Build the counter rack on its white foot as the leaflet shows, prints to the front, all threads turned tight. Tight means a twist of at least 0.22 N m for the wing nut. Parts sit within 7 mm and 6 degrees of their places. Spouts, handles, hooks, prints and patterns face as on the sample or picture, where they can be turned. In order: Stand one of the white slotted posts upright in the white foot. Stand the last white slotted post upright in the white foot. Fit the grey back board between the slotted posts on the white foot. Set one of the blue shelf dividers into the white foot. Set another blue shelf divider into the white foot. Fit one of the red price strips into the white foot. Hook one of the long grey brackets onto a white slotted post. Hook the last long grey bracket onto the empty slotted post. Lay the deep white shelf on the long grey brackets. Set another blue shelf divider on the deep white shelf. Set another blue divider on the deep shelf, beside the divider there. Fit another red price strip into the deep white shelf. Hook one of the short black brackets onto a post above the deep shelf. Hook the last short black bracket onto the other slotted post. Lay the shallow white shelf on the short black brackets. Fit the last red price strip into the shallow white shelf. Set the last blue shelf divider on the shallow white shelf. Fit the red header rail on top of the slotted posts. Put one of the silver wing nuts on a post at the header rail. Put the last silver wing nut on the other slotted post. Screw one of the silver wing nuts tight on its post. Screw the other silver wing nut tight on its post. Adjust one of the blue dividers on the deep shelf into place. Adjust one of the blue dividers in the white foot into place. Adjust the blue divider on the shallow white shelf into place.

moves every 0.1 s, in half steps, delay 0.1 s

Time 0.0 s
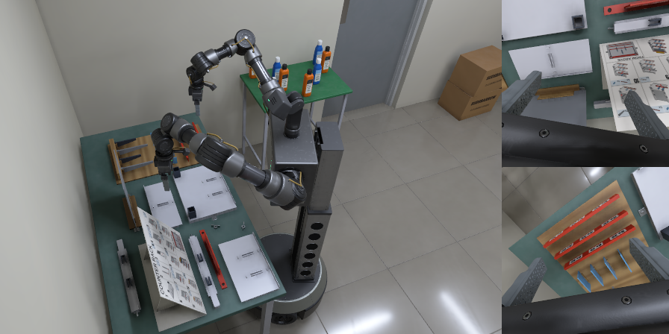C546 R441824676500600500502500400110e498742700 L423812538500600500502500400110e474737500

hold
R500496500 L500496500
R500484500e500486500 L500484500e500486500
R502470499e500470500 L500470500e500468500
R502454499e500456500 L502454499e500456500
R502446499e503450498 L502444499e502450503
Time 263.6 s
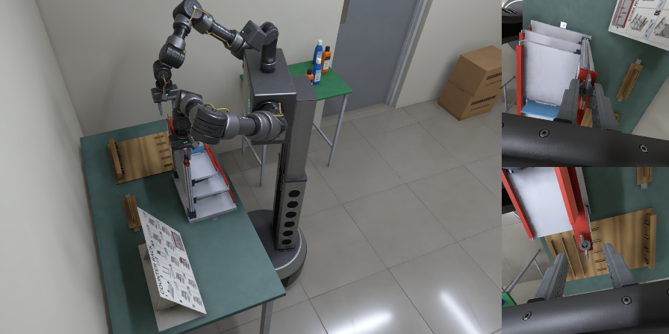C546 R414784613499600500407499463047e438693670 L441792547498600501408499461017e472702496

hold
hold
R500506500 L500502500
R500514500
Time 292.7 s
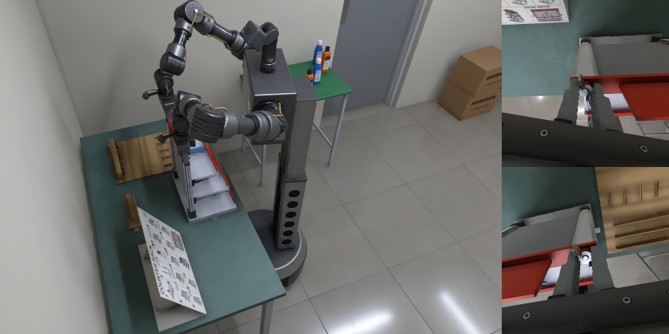C546 R415794612499600500479500598016e438695666 L441794547499600500506500600017e471702498

R500500500497612500500 L500500500500604500500e500498500
R500500500499612498500 L500500500500604500500
R500500500499612498500e485520507 L500500500500606500500
R500500500500612500500 L500500500500606500500
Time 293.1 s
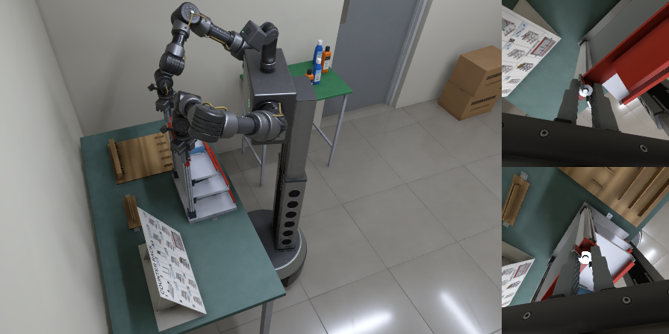C546 R415794612499600500544501590016e435698668 L441794547499600500563501578017e471702498

R500500500500612500500 L500500500500604500500e501496502
R499500498498606501500 L500500500500598500500
R499500498497576500500 L500500500500568500500
R500500500500542500500 L498500501500534500500
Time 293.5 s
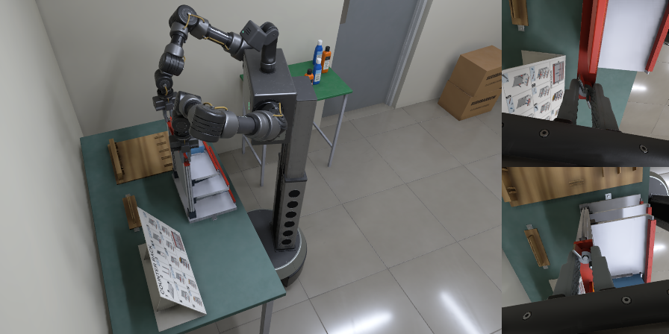C546 R415794612499600500594501535016e432702669 L441794547499600500598501518017e471702498

R500500500500520500500 L498500501500514500500
R502500499500516500500 L500500500500510500500
R499500498500516500500 L500500500500510500500
R499500498500516500500 L500500500500508500500
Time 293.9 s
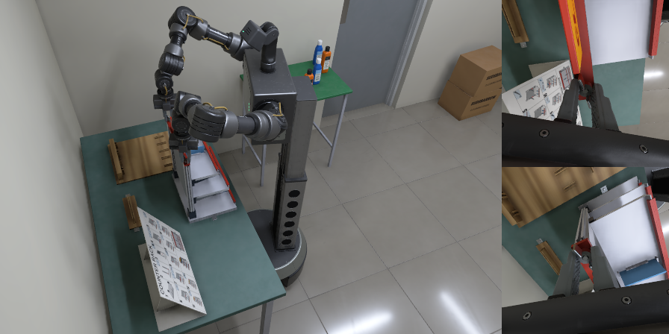C546 R415794612499600500599501513016e431703670 L441794547499600500600501501017e471702498

R499500498500514500500 L500500500500508500500
R499500498498514501500 L500500500500510500500
R499500498498516501500 L500500500500510500500
R499500498500516500500 L500500500500510500500
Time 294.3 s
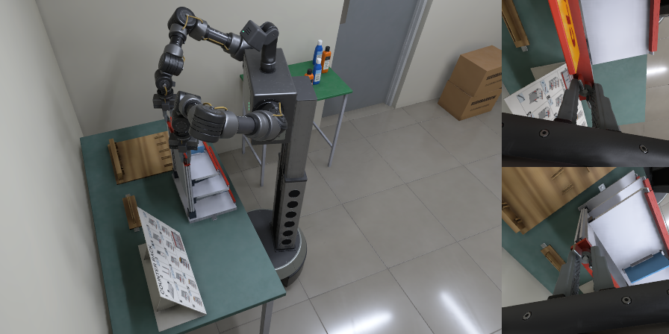C546 R415794612499600500600501503016e430704670 L441794548499600500600501495017e471702498

R499500498500516500500e503498500 L500500500500508500500
R499500498500516500500 L500500500500510500500
R499500498498516501500 L500500500500510500500
R499500498498518501500 L500500500500510500500
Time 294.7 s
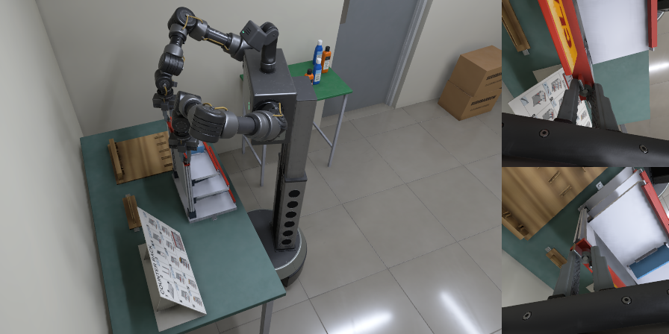C546 R415794612499600500600501492016e431704670 L441794548499600500599501489017e471703498

R499500498498518501500 L500500500500508500500
R499500498500516500500 L500500500500510500500
R499500498500516500500 L500500500500510500500
R499500498500518500500 L500500500500514500500
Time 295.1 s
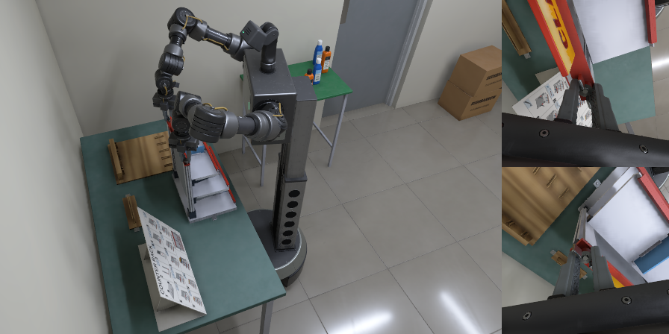C546 R415794612499600500598501481016e430705670 L441794548499600500599501483017e471703498

R499500498500530500500 L500500500500526500500e502494503
R499500498498540501500 L500500500500542500500
R500500500498546501500 L500500500500552500500
R500500500497544500500 L500500500500550500500
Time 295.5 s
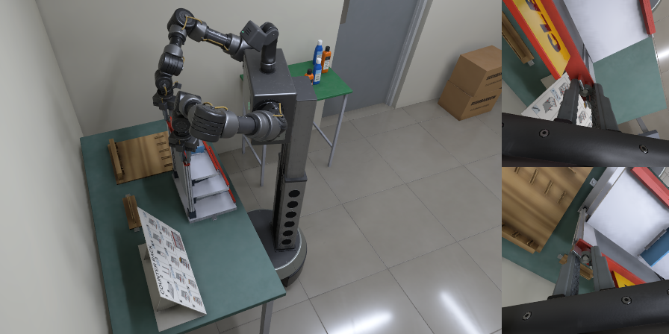C546 R415794612499600500593501464017e429706670 L441794548499600500594501467017e471702498

R499500498499532498500 L500500500500534500500
hold
hold
hold
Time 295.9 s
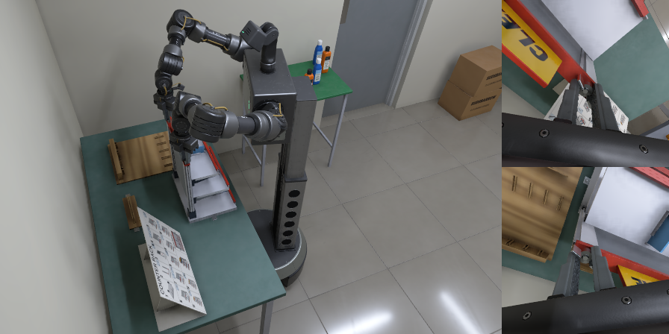C546 R415794612499600500585500447017e429708671 L441794548499600500585501447017e471702498

R500500500500504500515 L500500500500504500515
hold
hold
hold
R500500500
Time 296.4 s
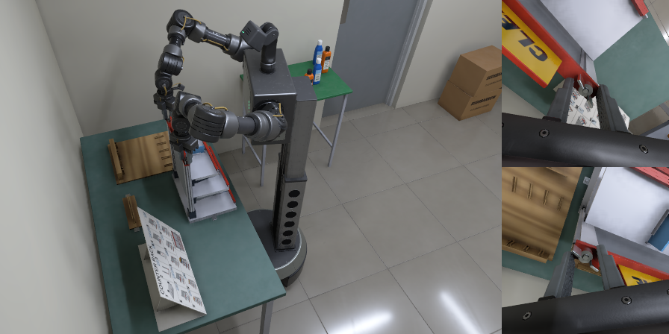C546 R414794612499600500584500446032e429708671 L441794547499600500584501446032e471702498

hold
R500494500 L505486503
R500482500 L514462505
R503466500e514472502 L521446507
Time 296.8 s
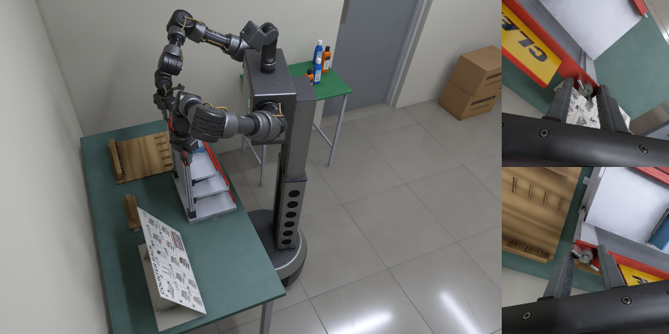C546 R414794612499600500584500445032e429708671 L441793548499600500584500446032e471702498

R503450500 L522444508
R501440517e528450516 L519460508
R497432545500502503500e535440541 L511480504
R492434575e533444568
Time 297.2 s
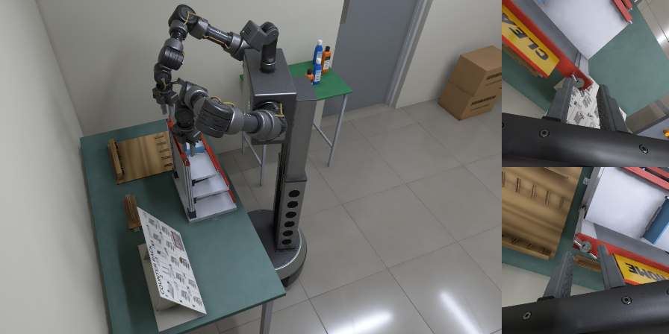C546 R415785613499600500584500445032e432701672 L445783549499600500584501446032e477696498

R489448593500500500500e522460584
R487466591500498497500
R490478571
R495486542
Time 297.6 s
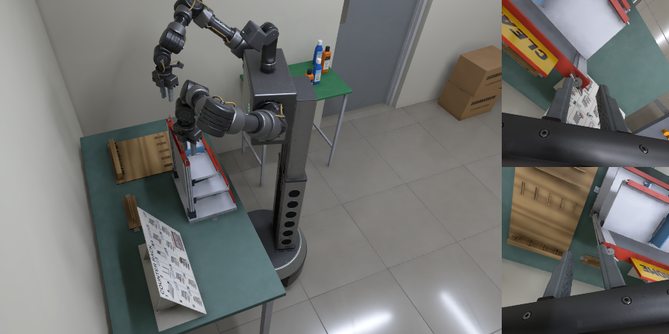C546 R412774631499600499584501445032e437692690 L445783549499600500584501446032e477696498

R500494516
hold
L500500497
R500500500
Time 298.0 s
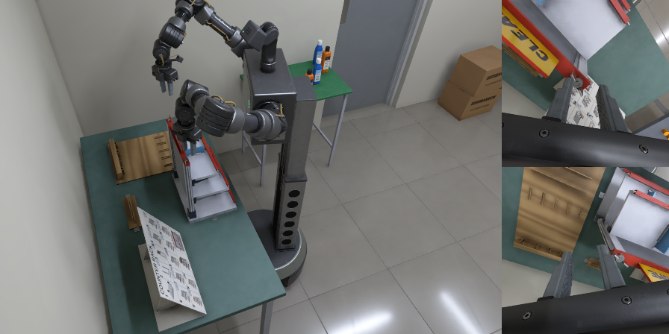C546 R412772635499600500584501445032e438691692 L445783549499600500584501446032e477696498

hold
hold
hold
R501500502 L500500500
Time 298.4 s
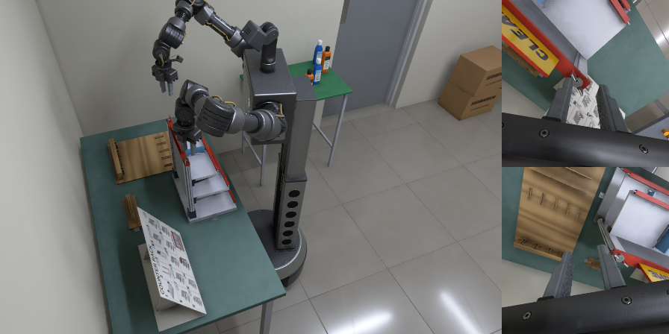C546 R412773635499600500584501445032e438691692 L445783549499600500584500446032e477696498

L500500500
hold
hold
B501500501
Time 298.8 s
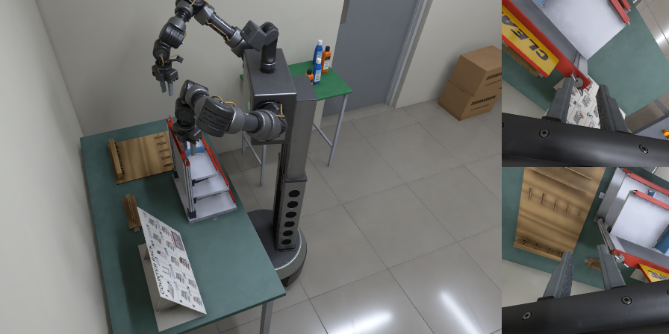C546 R412773635499600500584501445032e438691692 L445783549499600500584501446032e477696498

B507500508
B517500522
R494500495 B530501539
B540502552
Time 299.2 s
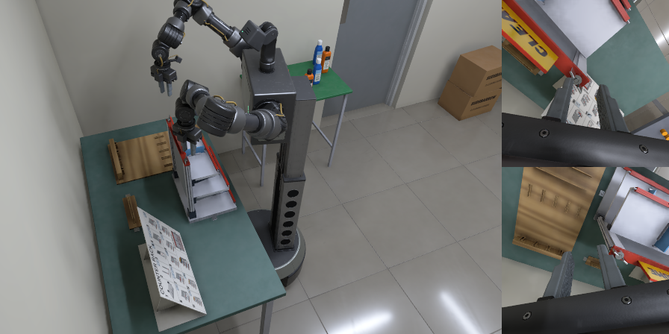C546 R410772632499600499585501448032e433691689 L445782547499600500585501448032e477696496

L490506490 B548503562
R493506491 L493504491 B553503567
R501502494500498500500 B555503568
B552503566
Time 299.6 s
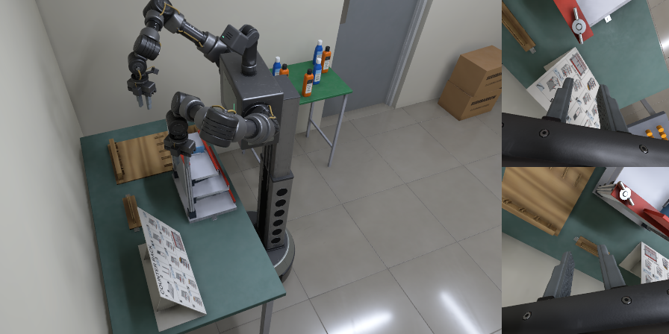C546 R386773599499600500594500466032e395691657 L438783524500600500594500467032e483696480

B547503561
B540502551
B529502537
B518501523
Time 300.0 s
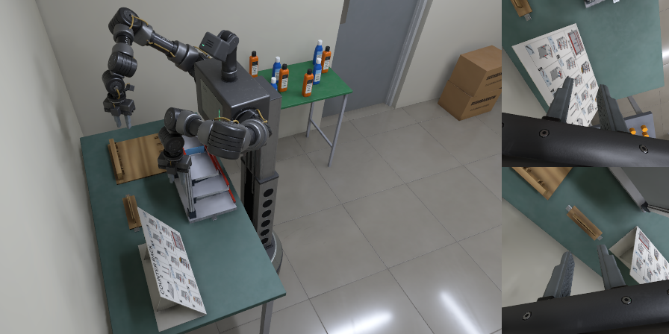C546 R375773572499600499598500483032e377691635 L438783506500600500598500482032e488696471

R505496509 B505501508
L504496512 B492501506
R507494515498502501500 B478500516
R510496510 B466500530
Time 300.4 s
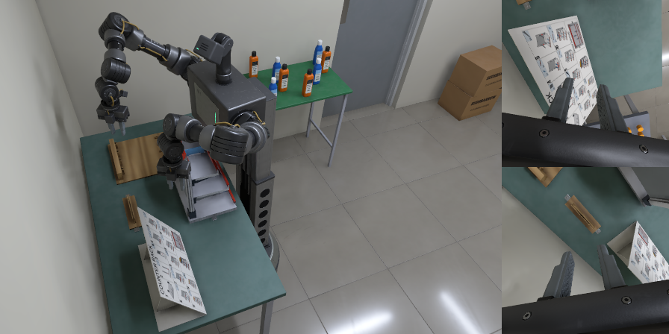C546 R373773565500600500599500487032e373691629 L439783501500600500599500487032e491696470

L514496502 B455499539
R515496496 L515498496 B446498546
B441498550
R505496503 B439497550
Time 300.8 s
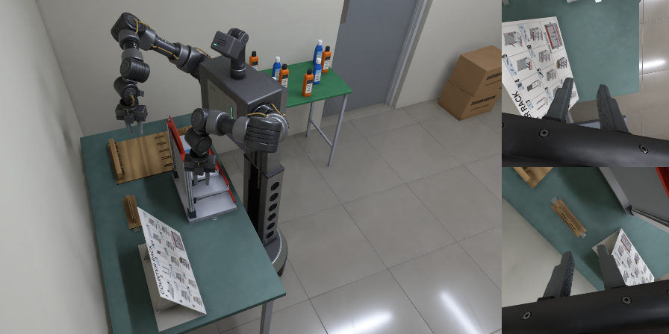C546 R394773564499600499600500496032e387691627 L466783508500600500600500497032e521696481

R498498507 B439497550
B441497547
B447498541
B455498536
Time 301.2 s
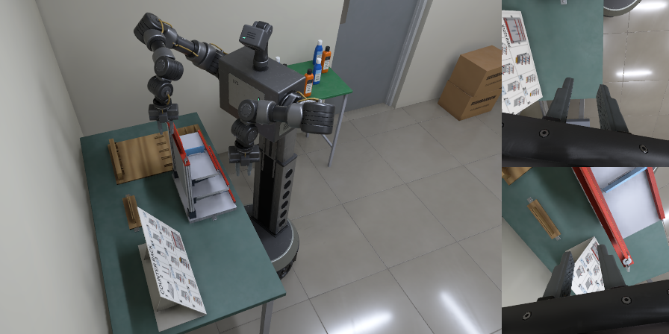C546 R424772567499600499599501511032e407691627 L504782522499600500599501512032e561696502

B466499528
R494502495 B478499517
R489504496 L489502496 B490499506
B490500500
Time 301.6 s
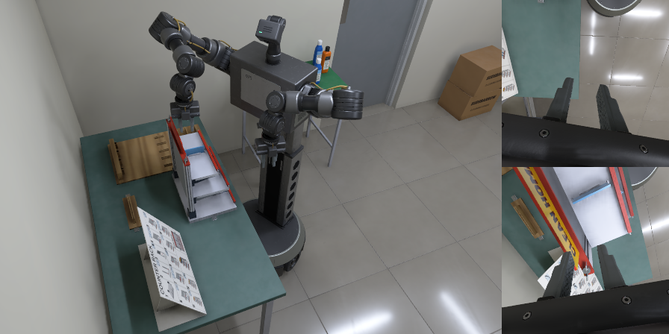C546 R442772570499600499598501520032e419691628 L526782532499600499598501520032e583696518

B478500498
B462500499
B451500500
L527492525 B449500499
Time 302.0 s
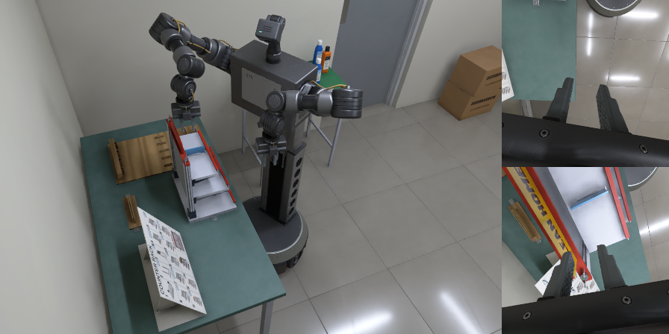C546 R443774574501600500598499520032e425691636 L527784536501600501598499520032e589696525

B452500500
B463500500
B478500500
hold
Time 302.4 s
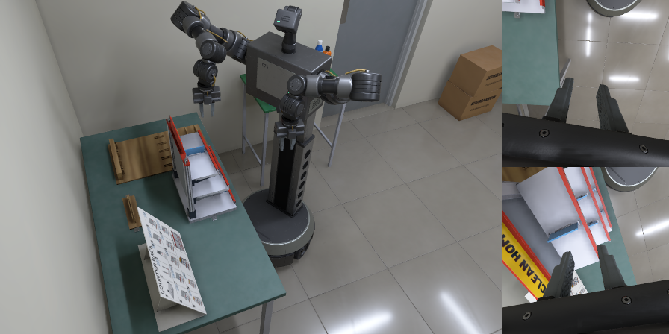C546 R462770596498600498598502520032e437691652 L546781559498600498598502520032e602695541

R469520463505500496500
hold
hold
hold
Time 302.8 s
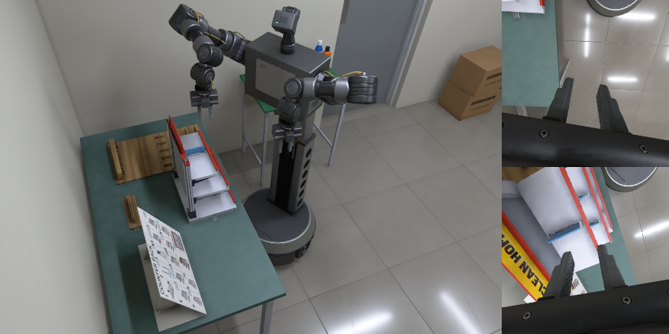C546 R457774591501600500598499520032e438691653 L541784553500600501598499520032e602696542

hold
hold
hold
hold
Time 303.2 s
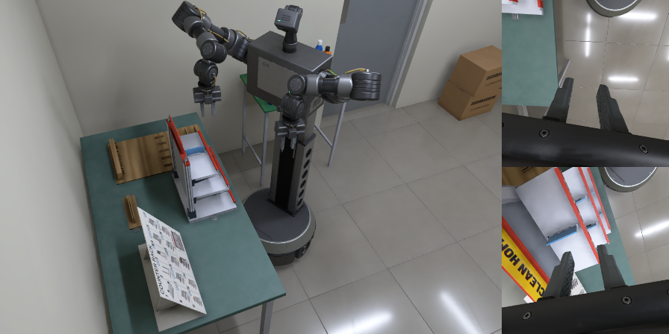C546 R462771596499600498598501520032e439691653 L545782558499600499598501520032e603696543

hold
hold
L491506512498492504500
L478516520498482507488
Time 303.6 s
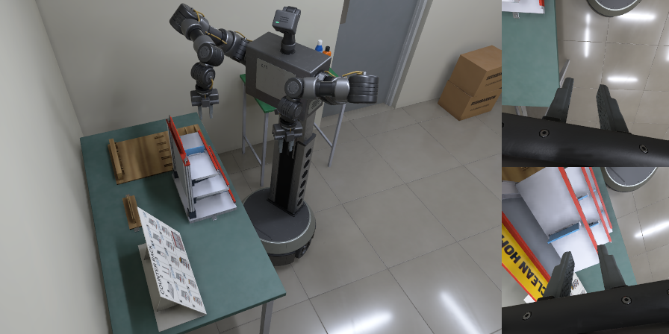C546 R459773592500600500598500520032e438691653 L542783555500600500598500520032e602696542

L455536517499472508500
L436552509501464512500
L425566505504462512500
L427570507507460512500
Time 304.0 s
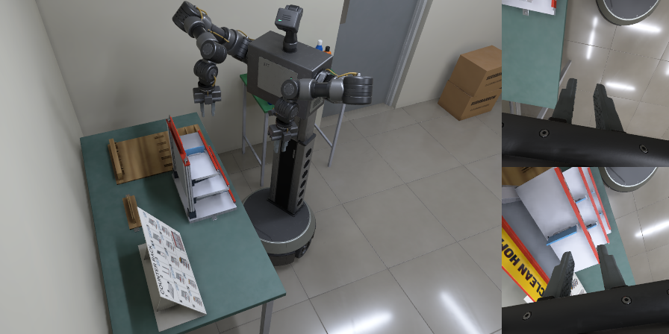C546 R461772595499600499598501520032e439691653 L536789559494600498593506537020e594699540

L438568515507460512500e441546480
L449564522508460514500e449546484
L457560526508460514500
L460556526505460513500
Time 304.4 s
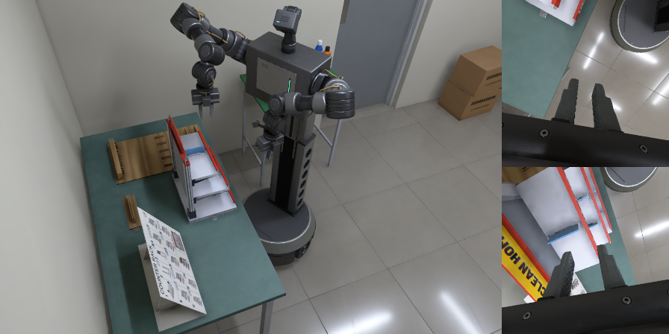C546 R460773594500600499598500520032e438691653 L522803561487599501579510561020e582708536

L458552525505460513500
L458548525505460513500
L457542526504462515500
L455536527504462515500
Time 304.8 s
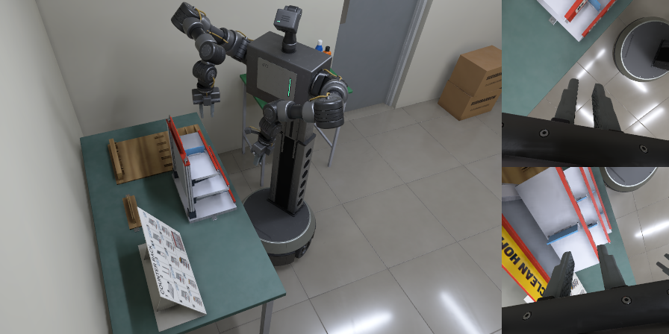C546 R460772594500600499598501520032e439691653 L514814566478598500558513581020e573717534

L451532528504462515500
L447528526502460516500
L440526524504460518500e435522520
L434524523504462518500
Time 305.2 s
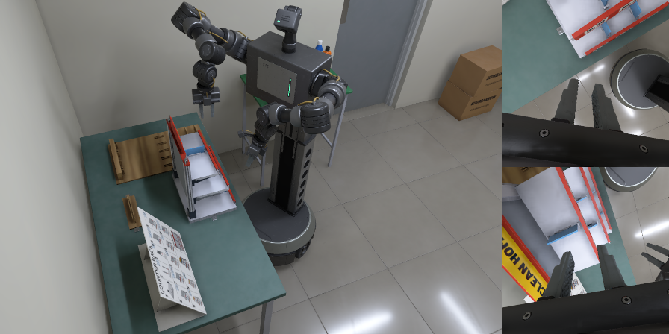C546 R460772594500600499598501520032e439691653 L503821572468594494529516594020e558725536

L430520521505462519500
L429518520506464518500
L426516519508464519500
L424516519506464521500
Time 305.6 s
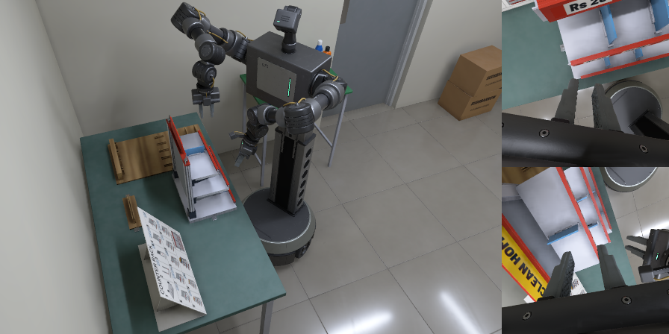C546 R460772594500600499598501520032e439691653 L491825575460591489505514599020e549729540

L421516519506464521500
L422516518509464521500
L427518517510466520500e452534533
L434520513510468520500e456534532
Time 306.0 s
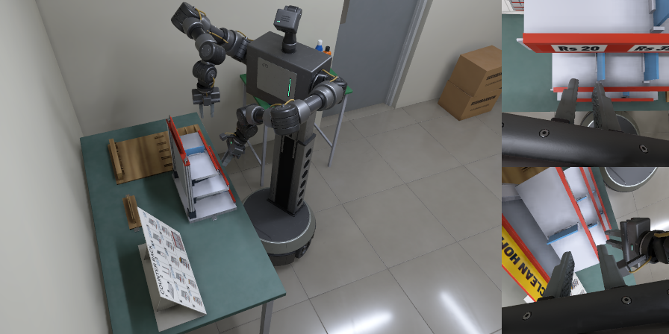C546 R460772594500600499598501520032e439691653 L475828579451585482479508597020e537736547

L456528509507478515500
L480534503503488510500
L496526501
L500510500
